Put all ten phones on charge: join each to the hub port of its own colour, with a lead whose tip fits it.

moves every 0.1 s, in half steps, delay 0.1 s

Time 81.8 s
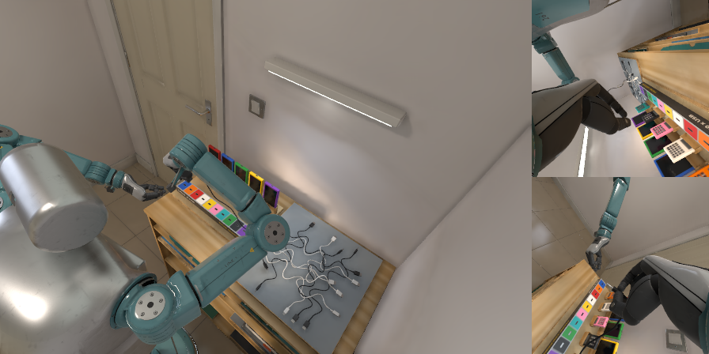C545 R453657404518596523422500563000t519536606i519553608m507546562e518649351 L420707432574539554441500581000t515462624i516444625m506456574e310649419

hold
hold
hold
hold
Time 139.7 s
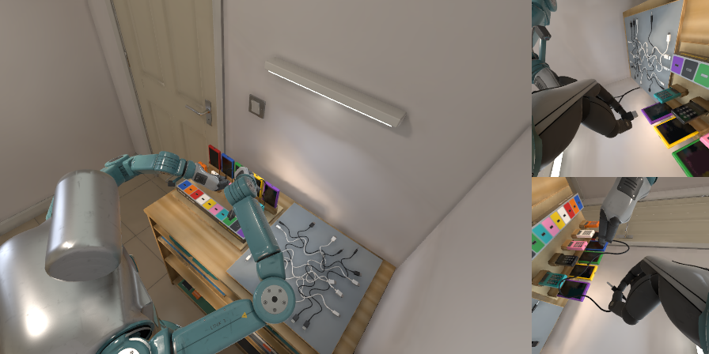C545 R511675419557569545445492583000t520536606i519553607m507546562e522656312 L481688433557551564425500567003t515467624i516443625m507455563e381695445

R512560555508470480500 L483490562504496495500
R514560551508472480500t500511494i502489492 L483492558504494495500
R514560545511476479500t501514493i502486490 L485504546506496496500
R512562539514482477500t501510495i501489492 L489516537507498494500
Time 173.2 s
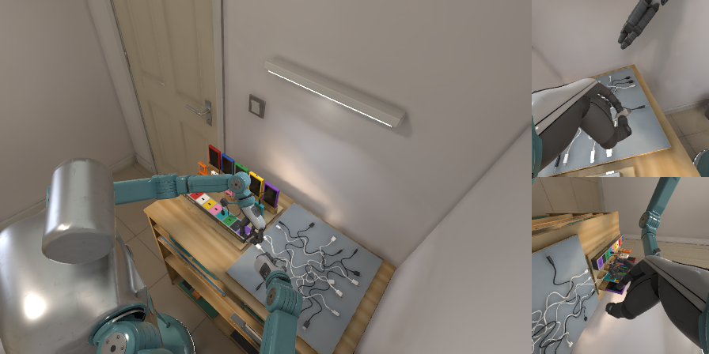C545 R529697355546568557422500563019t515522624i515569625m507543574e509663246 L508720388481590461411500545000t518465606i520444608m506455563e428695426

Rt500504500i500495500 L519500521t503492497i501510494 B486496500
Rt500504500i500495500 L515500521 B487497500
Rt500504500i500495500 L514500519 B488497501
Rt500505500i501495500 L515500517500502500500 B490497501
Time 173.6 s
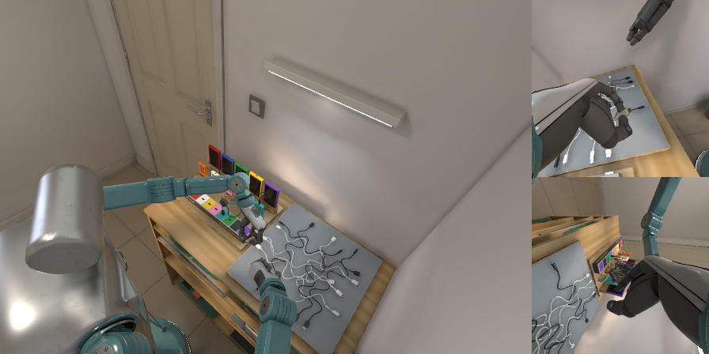C545 R525697350546568557422500563011t515527624i515562626m507543574e505663240 L507720387481590461411500545001t519466606i523445608m506455563e426691417

Rt500505500i501495500 L512500514t502491496i498510493 B492498500
Rt500505500i501495500 L507500509 B495499500
Rt500505500 B497499500
Rt500505500i500498500 L501500503
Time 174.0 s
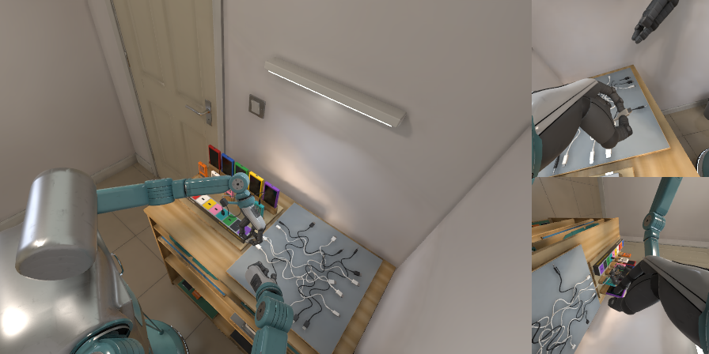C545 R523697348546568557422500563003t515532624i516557626m507543574e504663238 L507720387480590461411500546001t519466606i523445608m506455563e427688414

Rt500505500
Rt500506498i501493498
Rt500502500i499500500
Ri500501500
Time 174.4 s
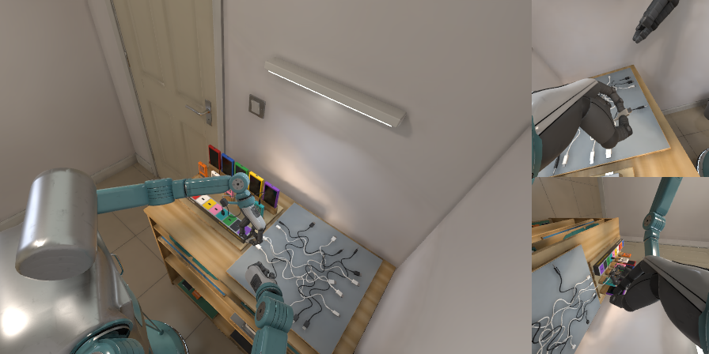C545 R523697347546568557422500563000t516539624i517553625m507543574e504663238 L508720387480590461411500546001t519466606i523445608m506455563e427688413

hold
hold
L500496500
R497502501501500498500 L500492500498498499500
R495504502503502497500 L501486498496496498500e495494513
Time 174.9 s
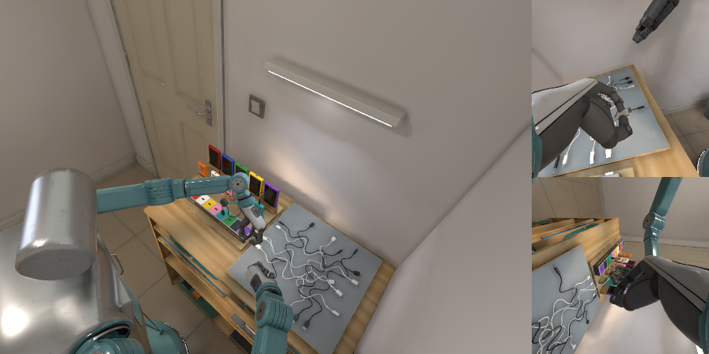C545 R523697347546568557422500563000t515538624i517555625m507543574e504663238 L508720387480590461411500546001t519466606i523445608m506455563e427688413

R493508501503502497500 L499482497494496500500e491492516
R492508503503502497500 L499472497494494500500
R492510503504502495500 L499466497492494499500
R490512504505502493500 L500462496490492498500
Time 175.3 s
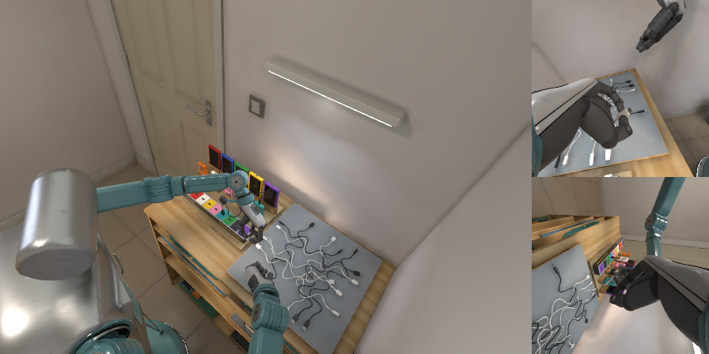C545 R522698348549566558423501564000t515538624i517555625m507543574e503664237 L508715386483589457409503542001t519466606i523445608m506455563e425687417

R487514505507504494500 L498458495488490497500
R484516506508504492500 L498450495486490496500
R482518508508504490500 L498442495484488496500
R479520509508504490500 L497436492484488496500
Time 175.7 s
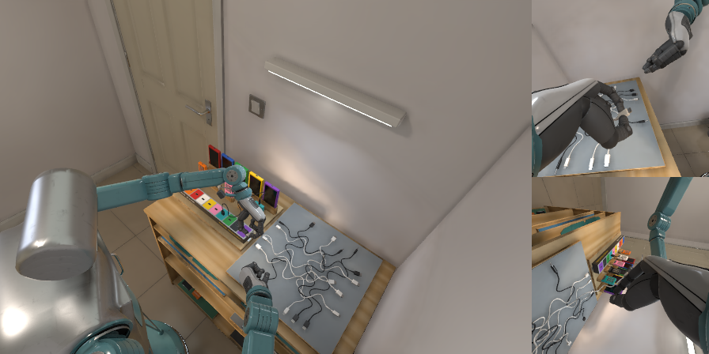C545 R519701349554560559425502566000t515538624i517555625m507543574e502665236 L507705385488585448407508535001t519466606i523445608m506455563e423687420

R479522509511506489500 L497432492483486495500
R477524508511506489500 L498426490481486494500
R475524509512504488500 L496422488479486493500
R476524510512504488500 L496418488479488493500
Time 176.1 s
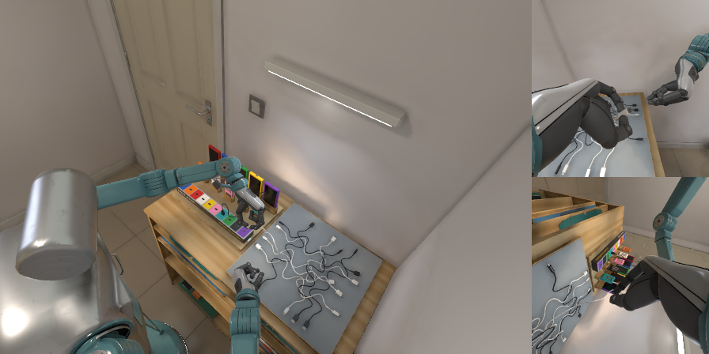C545 R515705351560552561427502569000t515538624i517555625m507543574e502667236 L507691383496578438404515525001t519466606i523445608m506455563e421686422

R476524512512506488500 L496418488481488494500e491486511
R476526512512506488500 L495416487480488492500e492484514
R473526513514506486500 L494410484478486491500
R473528513515506485500e506544516 L494406484478488491500
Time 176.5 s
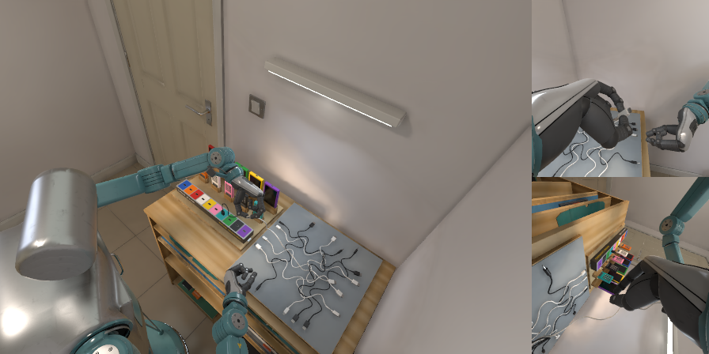C545 R510710353566542563430503572000t515538624i517555625m507543574e503671237 L507673380506568427404523513001t519466606i523445608m506455563e419684425

R475526513515508485500e508548518 L494404482479488489500
R474526511514508486500 L495406481479488489500
R474526511512506486500 L494408482479490487500
R476526512512504488500 L494412482479492487500
